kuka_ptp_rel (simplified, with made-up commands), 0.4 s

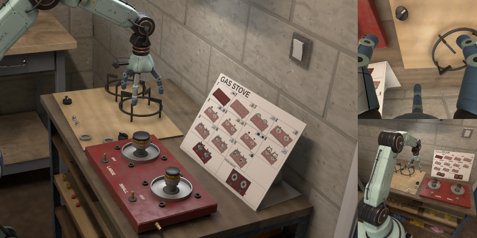R joints 3 29 80 0 62 -57, 555 -33 165, 0 -1 -100, 58 81 -1, 142, tips 0 -79 147, 68 40 146, -68 40 147. Torso joints 273. Base. Camera -149 -1677 988, 42 79 -46, 90 -44 7

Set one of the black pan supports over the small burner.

PTP_REL {A1 -7.17, A2 5.29, A3 -7.61, A4 -1.01, A5 2.41, A6 14.91}
GRIP(142.1)
